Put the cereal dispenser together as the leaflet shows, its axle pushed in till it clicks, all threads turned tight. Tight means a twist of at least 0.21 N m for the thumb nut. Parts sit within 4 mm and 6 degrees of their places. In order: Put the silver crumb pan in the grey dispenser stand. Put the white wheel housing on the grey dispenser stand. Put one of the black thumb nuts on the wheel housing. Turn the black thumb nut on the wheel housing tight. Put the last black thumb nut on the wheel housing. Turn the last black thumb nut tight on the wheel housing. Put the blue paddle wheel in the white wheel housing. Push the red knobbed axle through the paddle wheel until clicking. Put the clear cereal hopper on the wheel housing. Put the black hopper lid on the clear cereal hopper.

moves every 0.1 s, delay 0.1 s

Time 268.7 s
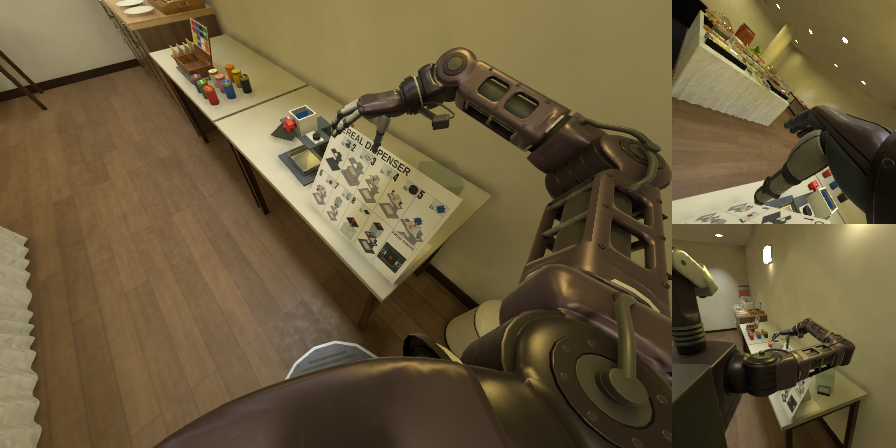C555 R506575355458591500409458500081t513490603i518589604m504590606r489590603l476587586e582554306

B500489499
B500479498
B499470496
B498461495
B498454495
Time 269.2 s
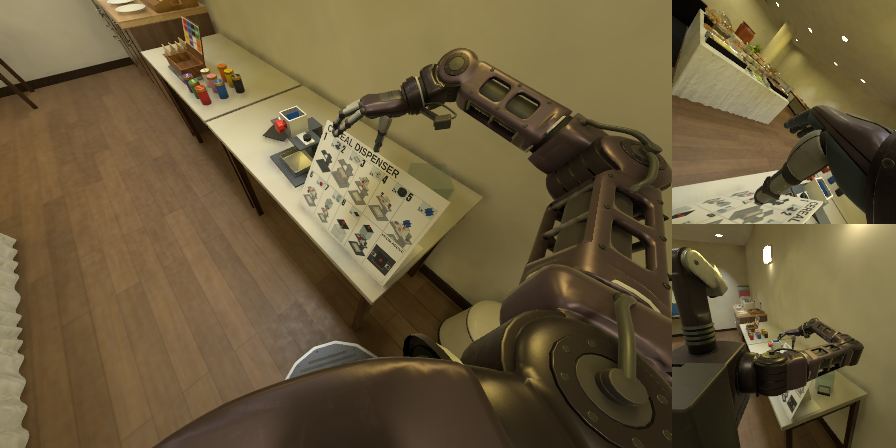C555 R507575355458591500409458500081t513490603i518589604m504590606r489590603l476587586e585554305

B498450495
B498447494
B498443493
B498444493
B498445493
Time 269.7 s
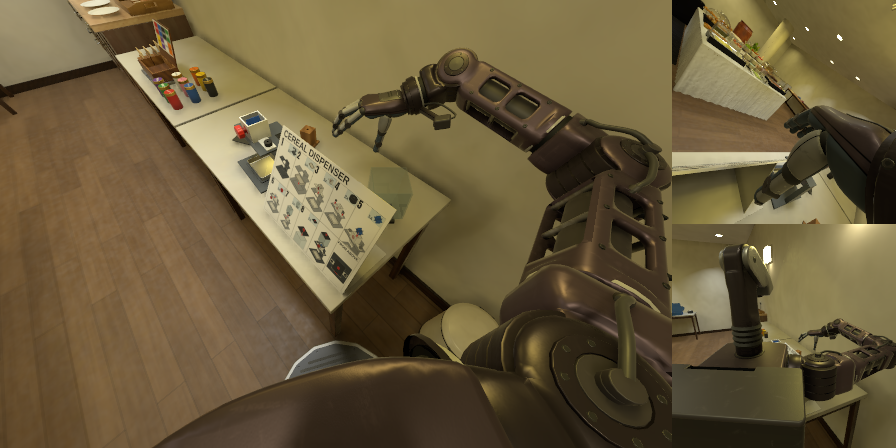C555 R507575355458591500409458500081t513490603i518589604m504590606r489590603l476587586e584554305

B498447494
B498451494
B498458495
B499466496
B500474497
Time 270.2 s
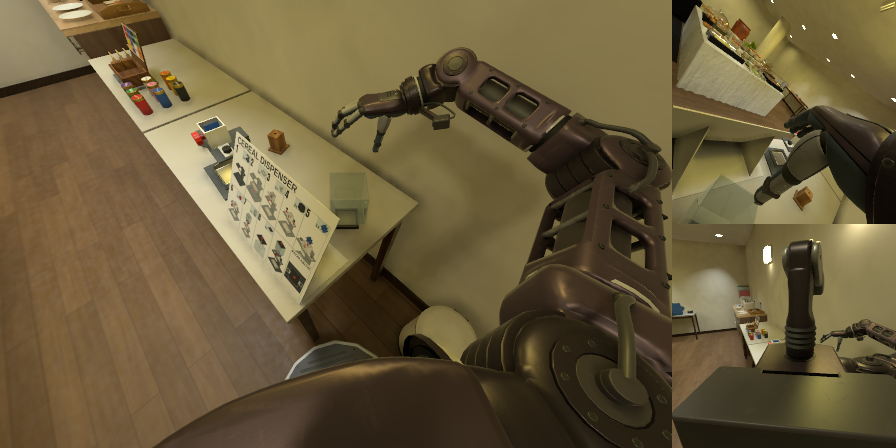C555 R506575355458591500409458500081t513490603i518589604m504590606r489590603l476587586e583554305

B500483498
hold
hold
hold
hold
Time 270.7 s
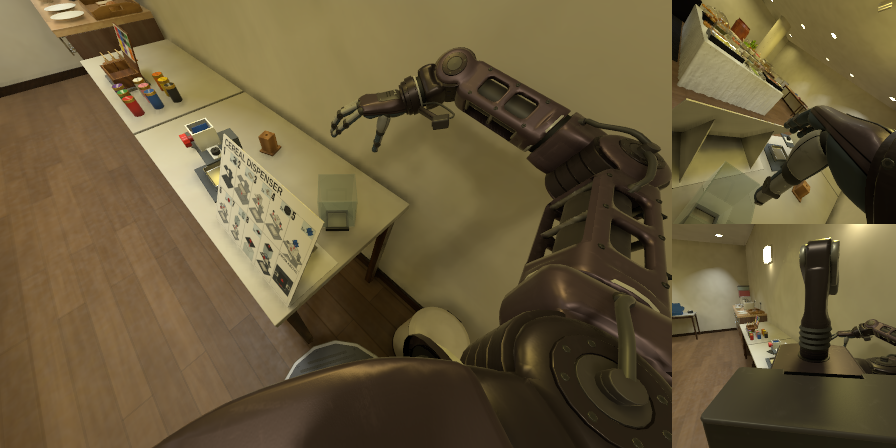C555 R506575355458591500409458500081t513490603i518589604m504590606r489590603l476587586e584554305

hold
hold
hold
hold
R500510501t500503501i500496501m500496500r500496500l500497502
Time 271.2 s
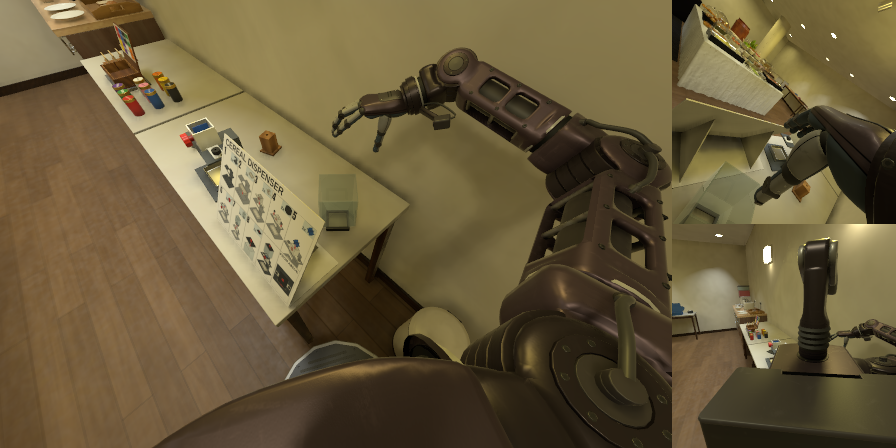C555 R507575355458591500409458500081t513490603i518589604m504590606r489590603l476587586e584554305

R502523504t500511501i500486501m500488500r500488500l500490505
R504537507500499500500t500511501i500486501
R505547509t500513500i500489500m500489500r500490499l501490504
R505552510t500510500i500490500m500488500r500489499l501489502
R505551509t500511500i500489500m499488500r500489500l500488501e491520504
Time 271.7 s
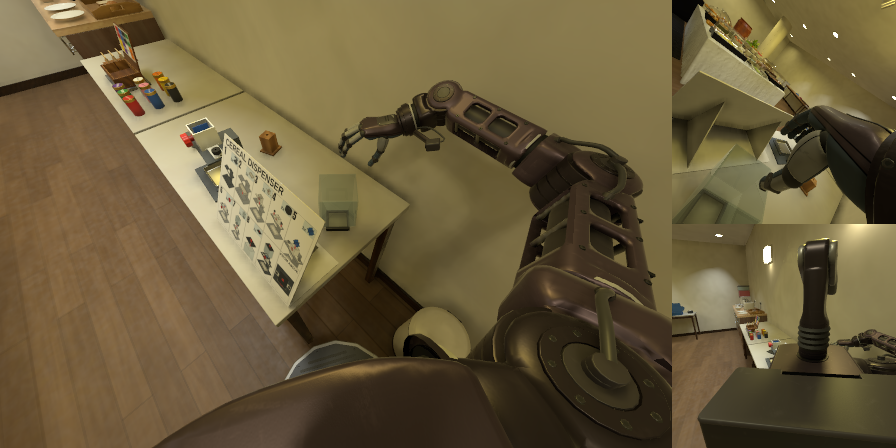C555 R509594359458591499409458499057t513504605i518572606m504575606r489575602l477574592e582563306

R503541507500499500500t500513500i500489500m499488500r500488500l500490500e491515503
R502529505t500511500i500489500m500488500r500488500l500491499
R501514502t500510500i500494500m500494500r500495500l500497499
R500505500t500503500i500496500m500494500r500495500l500496500
Rt500503500r500497500
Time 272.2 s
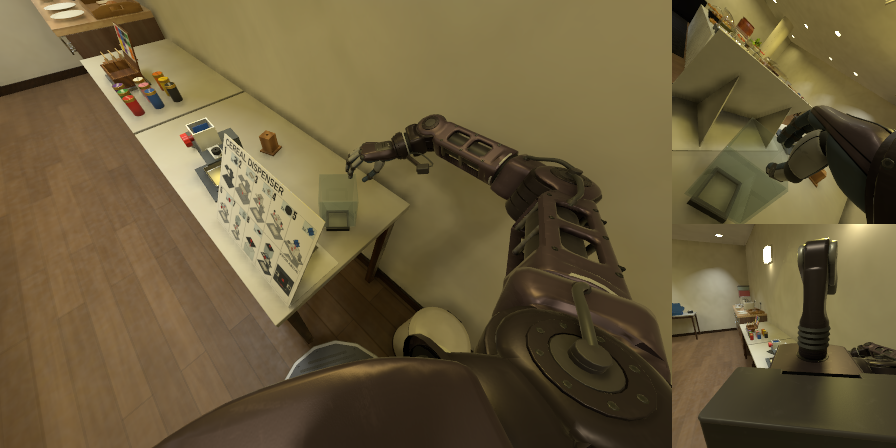C555 R510608362457590499410457498028t513519605i518559606m503560606r489561602l477561591e579568307

Rt500505499i500495499m500497499
Rt500502500i500499500m500499500r500498500
hold
Ri500502500
R500498499
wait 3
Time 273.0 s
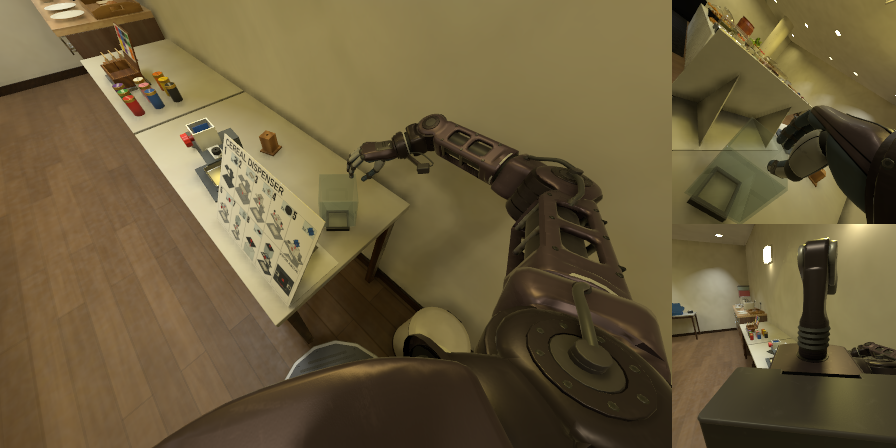C555 R510607362457591499410457498024t512521605i518558605m503558606r489558602l477560592e579568307

R499509499
R499518499500500499500
R499523499
R499521499
R499519499
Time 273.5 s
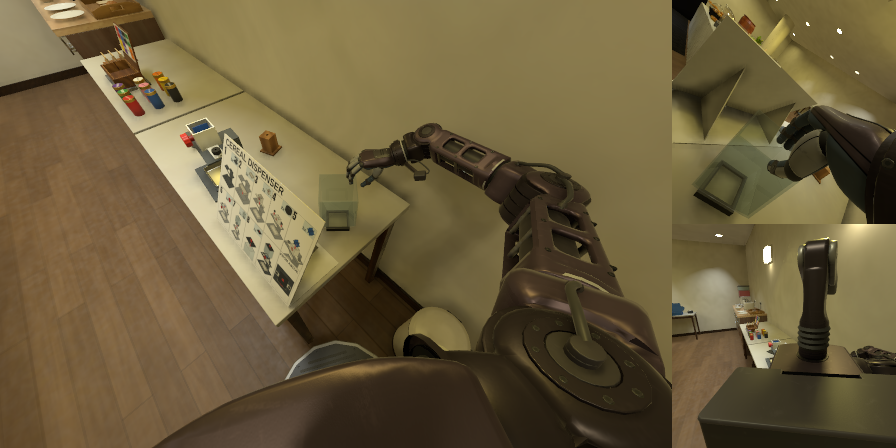C555 R510616362458591499409458498024t512521605i518558605m503558606r489558602l477560592e577572307

R499515499
R500509499
hold
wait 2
Rt500506500i500496500m500494500r500495500l500495500
hold
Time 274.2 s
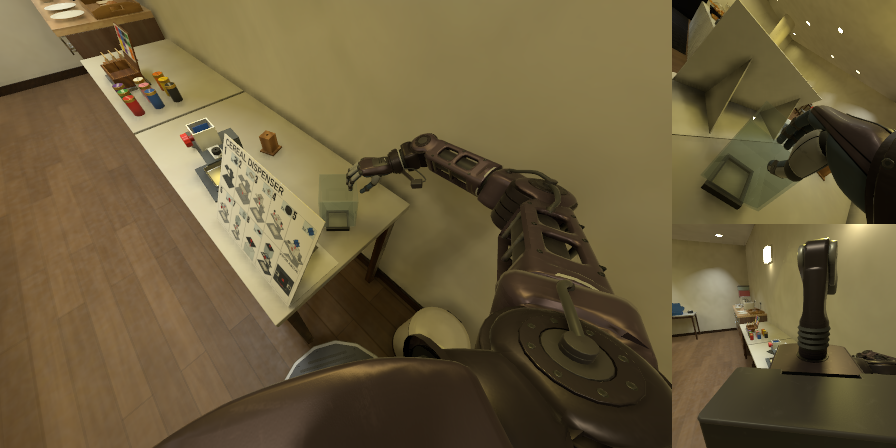C555 R510620362458591499409458498023t513522605i518557605m503557606r489557602l477559592e576574307

Ri500495500m500494500r500495500l500495500
R499499499501499500500t500505500i500495500m500494500r500495500l500494500
R499499499501500500500t500505500i500495500m500494500r500495500l500494500
R499500499500501500500t500505500i500495500m500494500r500495500l500494500
Rt500505500i500495500m500494499r500495500l500494500
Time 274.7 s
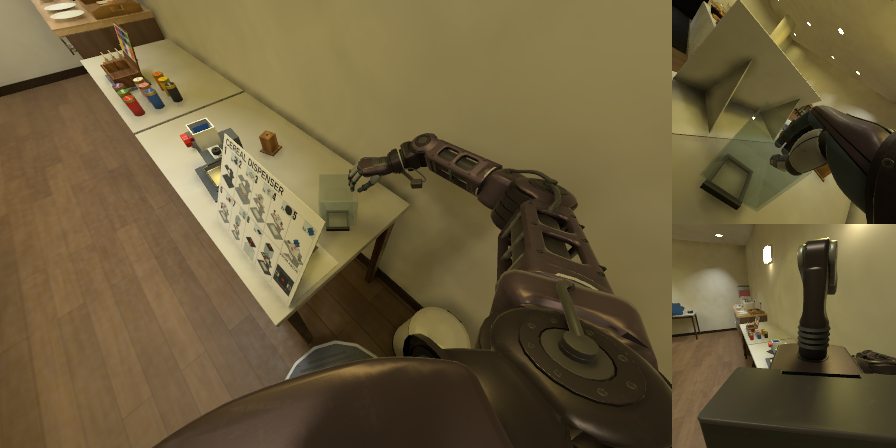C555 R510620362458591499409458498006t513530605i518549605m503547606r489549602l477549592e576574307

R499499498500499500500t500505500i500495500m500495499r500495500l500494500
Rt500501499i500495500m500498499r500495500l500498500
R499500499500501500500t500504499i500497500r500499500l501498499
R500500500500501500500t502518493i499493497m501495498r500497499l501498499
R500500499500499500500t504532484i499486493m501492496r501496498
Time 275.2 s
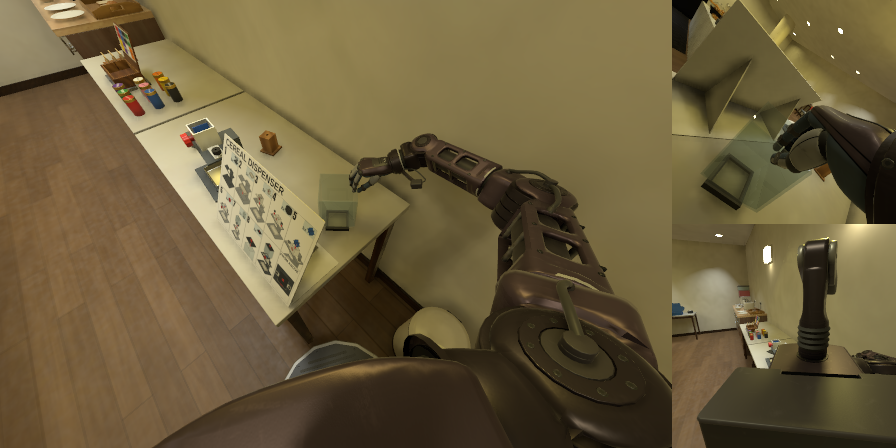C555 R510620362458591499409458498000t513532605i518545606m503545606r489545603l477545592e576574307

R499499499500499500500t506538476i499481489m501488494r501494497
R499499499500501500500t505536477m501488493
Ri496479488m501488493
R500498499500500500500t503533479i498477488
R499492499i499476487r500499500l500499500
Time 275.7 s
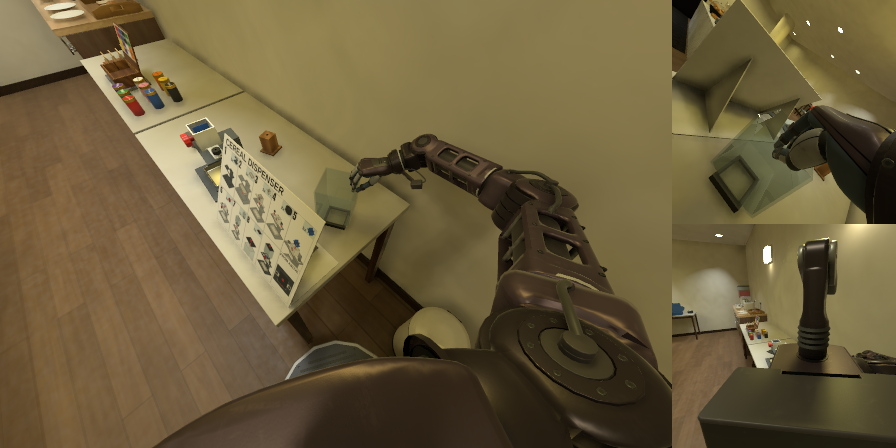C555 R511620362458591499409458498000t514537603i517547606m501543605r490541601l477544591e576574307

R499486499
R499479499e506487500
R500473499
R500464498
R499457498
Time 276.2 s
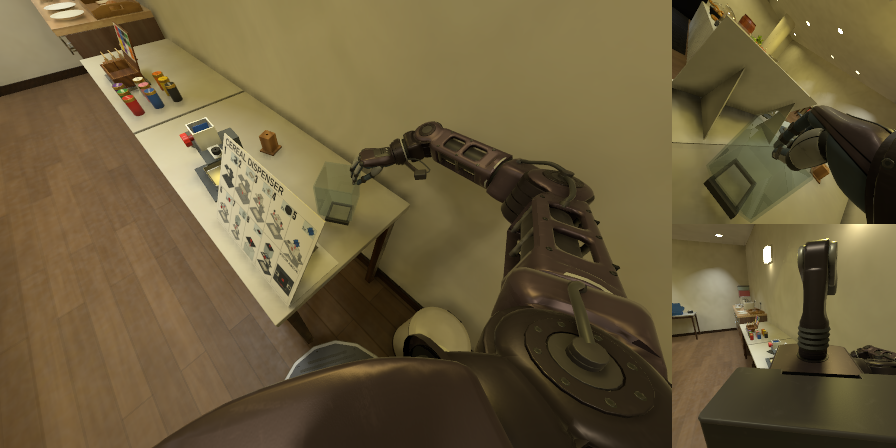C556 R510609362459591499409459498000t514536603i517547606m501543605r490542601l477543591e579568307

R498454497t502532480m503489494r501498499l500499500
R497454496
R496454495e505479500
R495455495
R495453495
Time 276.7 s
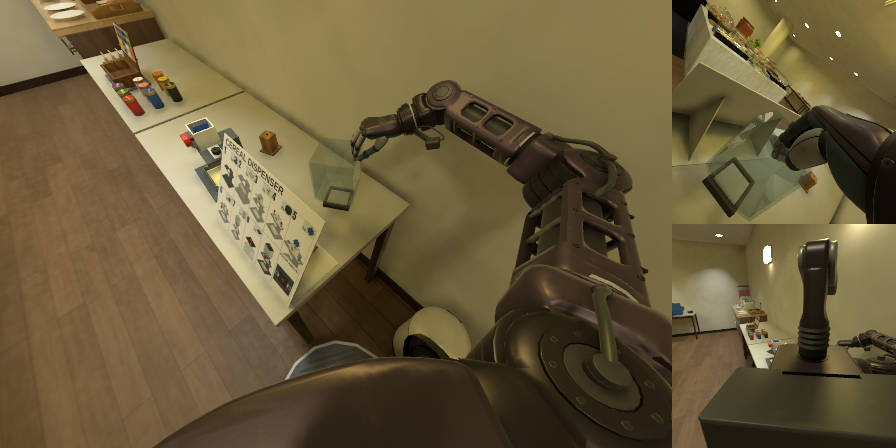C555 R509586361459591499409459498000t515536604i518547606m505543605r490542601l477542592e581558307

R495454495t500532480i498475486l500499500
R495455495
R495455494
R495454494e497481502
R495453494l501498499e495479504
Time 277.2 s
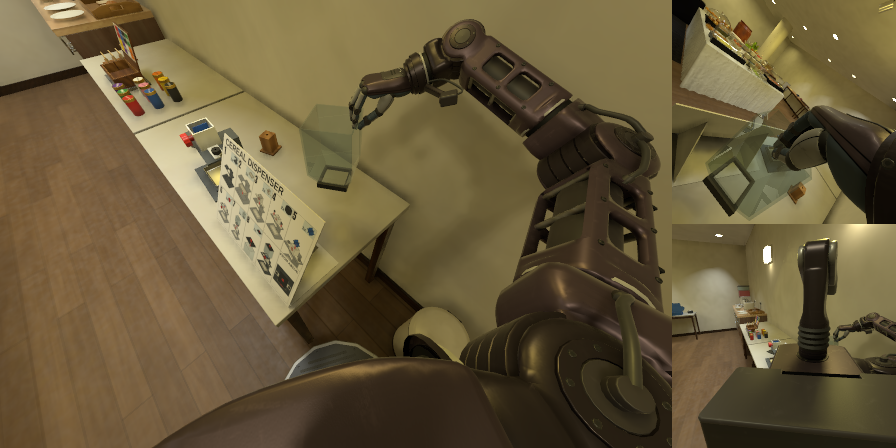C556 R507564358459591499409459498000t515536604i518547606m505543605r490542601l477541592e580550308

R494454495e494479503
R495457495
R496463495
R497471496
R498484497t499532480r500499500l501500500
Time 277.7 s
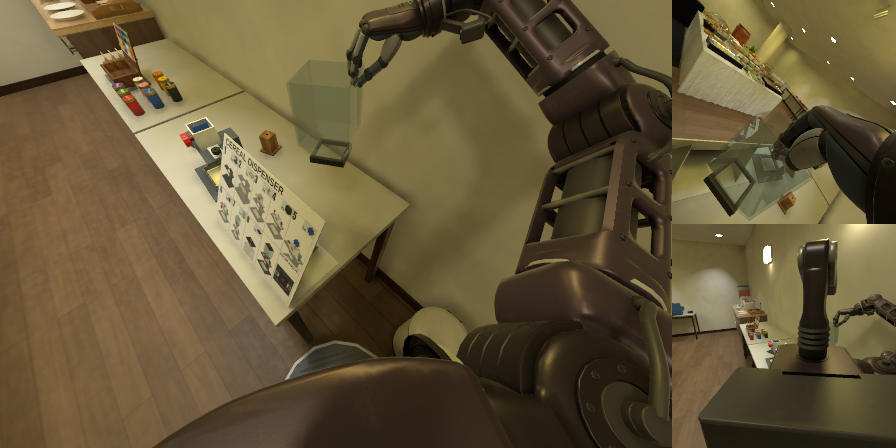C555 R505544357459591499409459498000t515536604i518547606m505543605r490542601l478541591e577541310

hold
hold
hold
hold
hold
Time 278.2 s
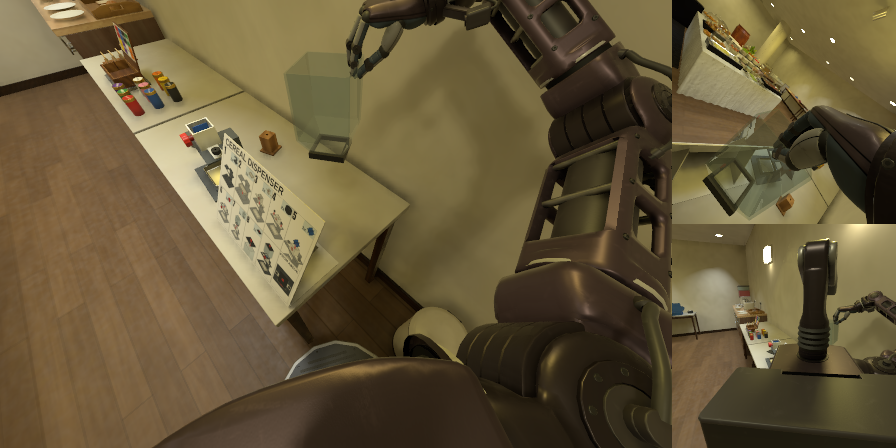C555 R505542357459591499409459498000t515536604i518547606m505543605r490542602l478541591e577540310

R499499498t498531481m500488493r500498499l502499499
hold
hold
Rl501500500
hold
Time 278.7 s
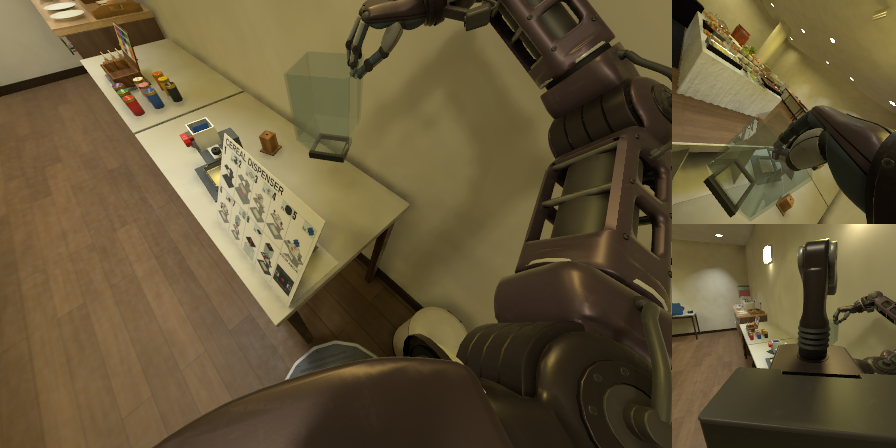C555 R505542357459591499409459498000t514536604i518547606m502543605r490542602l479541591e577540310

hold
B500503499
Rt498531481l500500499 B500513496
B500526492
B500539488
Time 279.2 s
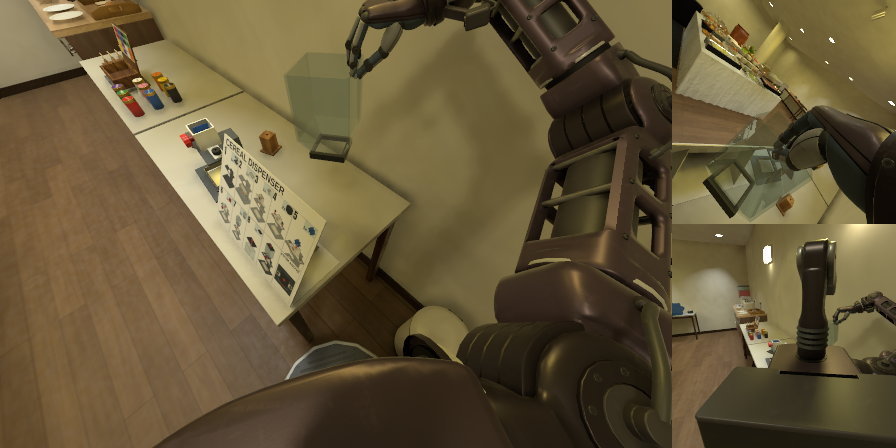C556 R504543356458591499409458498000t514536604i518547606m502543605r490542602l478542591e574540309

Rl499501500 B500548486
B500556483
B501561481
B501562481
B500560482
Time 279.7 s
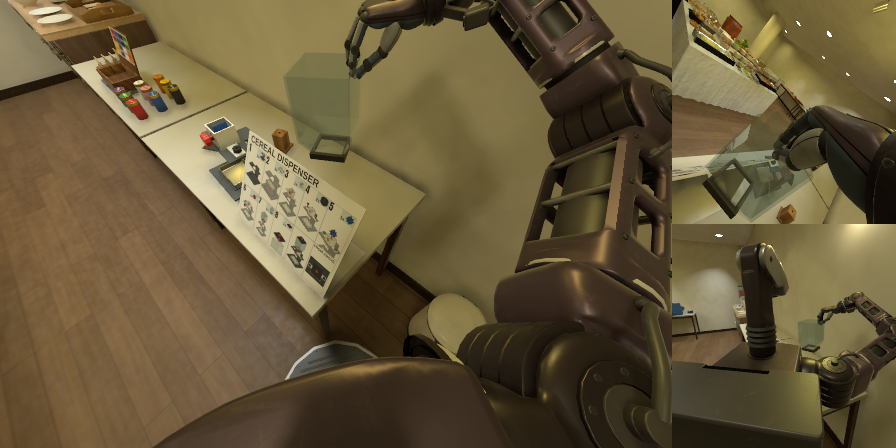C555 R505542357459591499409459498000t514536604i518547606m502543605r490542602l477543591e576540310

B500554483
B501547485
R502499499t497531481i498475485m502488492 B501537489
B500524493
B499511496
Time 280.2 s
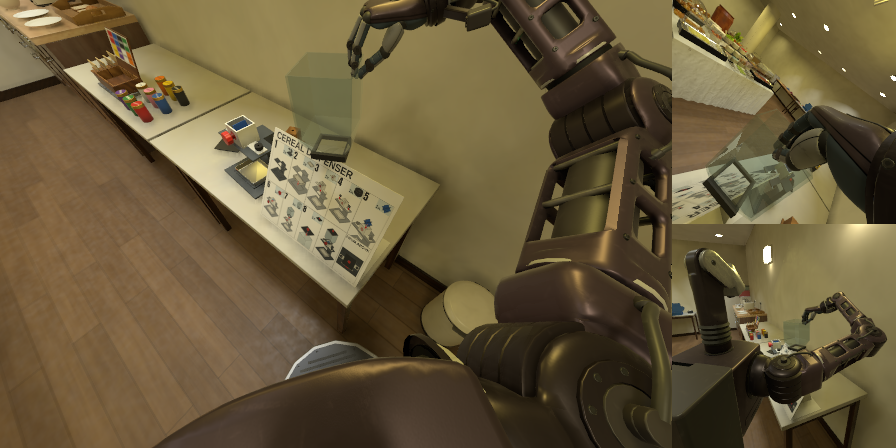C555 R506542357459591499409459498000t513536604i518546605m504543605r490542602l477543591e578540310

B500503498
B501503498
Rm499488493 B502508495
B503513492
B504517490
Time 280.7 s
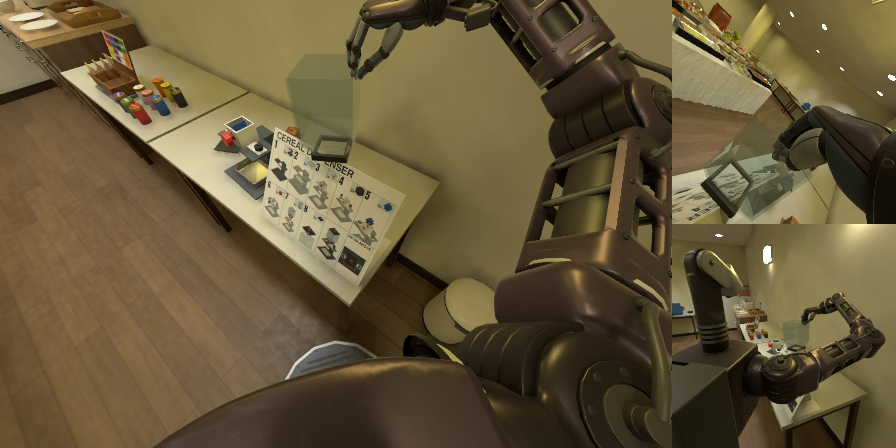C556 R505542356458591499409458498000t513536604i518546605m506543606r490543602l477543591e576540310

B504521488
B505524485
B506527483
B507530482
B508534479
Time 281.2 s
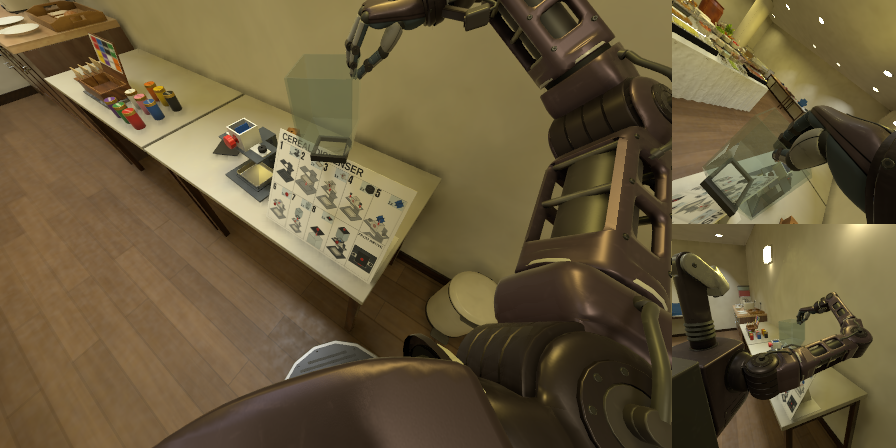C555 R505542356458591499409458498000t513536604i518546605m506544606r490543602l477543591e576540310

B509537477
Rt497531482i498476486l501500500 B510541475
B510544473
B511547471
B512550469
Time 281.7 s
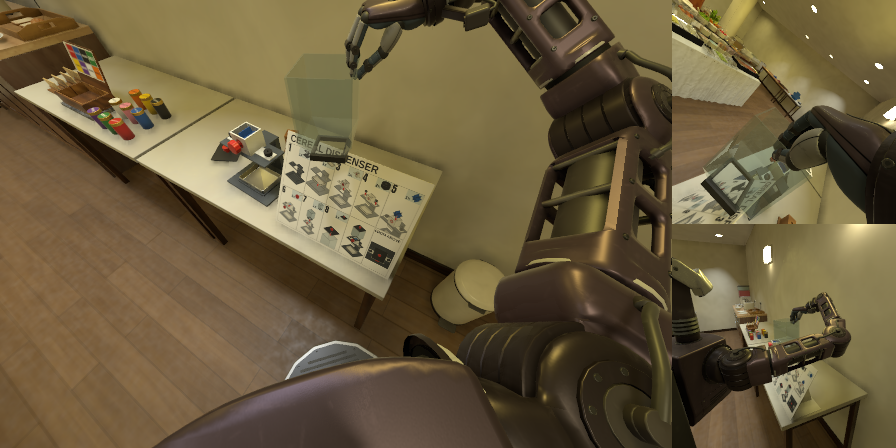C555 R505542356458591499409458498000t513535604i518546605m506543606r490543602l478544591e576540310

B513552468
Rl499500500 B513555466
B514557465
B515560463
B516561462
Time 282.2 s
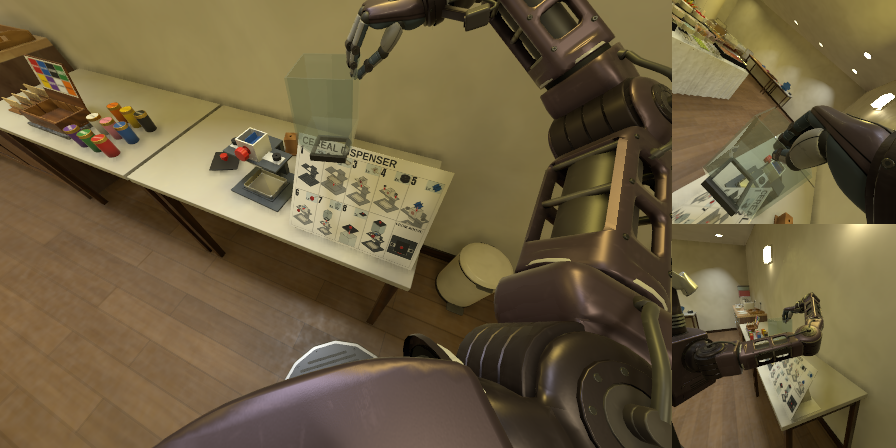C555 R505542357459591499409459498000t513535604i518546605m506543606r490543602l477544591e577540310

B516565460
B516566459
Rm499487492 B517566459
B518569457
B518570456
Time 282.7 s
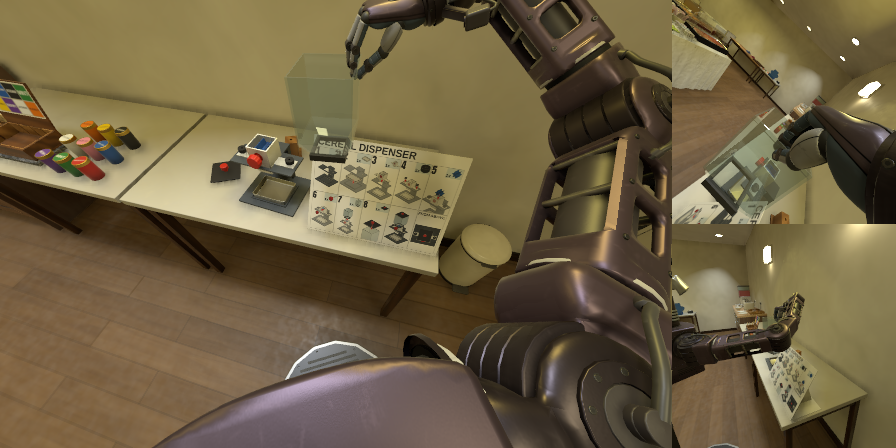C555 R505542357458591499409458498000t513535604i518546605m503543605r490543602l477544591e576540310

B518571456
Rm502489493 B518571456
B518573455
B518572455
Rt498531482m498487492 B519573455
